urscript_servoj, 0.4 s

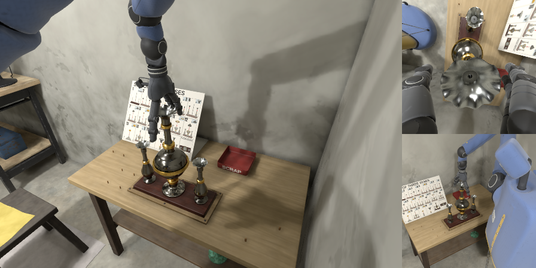R joints 32 128 -61 133 -53 6 165, 273 -700 1088, 2 -4 -100, 54 -84 5, 152, tips 0 -92 177, 15 90 178, -15 90 178. Torso joints 808. Base. Camera -375 -378 1493, 67 -50 -54, -61 -79 -2
servoj([0.5637, 2.2363, -1.0635, 2.3292, -0.9204, 0.1070, 2.8784])
rq_move(0)
set_thumb([0.000, -0.092, 0.177])
set_index([0.015, 0.090, 0.178])
set_middle([-0.015, 0.090, 0.178])
set_torso([0.808])
set_base([0.000, 0.000, 0.0000])

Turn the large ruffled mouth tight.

servoj([0.5557, 2.2588, -1.0722, 2.3267, -0.8819, 0.1304, 2.3858])
rq_move(34)
set_thumb([0.000, -0.077, 0.176])
set_index([0.015, 0.075, 0.178])
set_middle([-0.015, 0.076, 0.178])
set_base([0.000, 0.000, -0.0001])
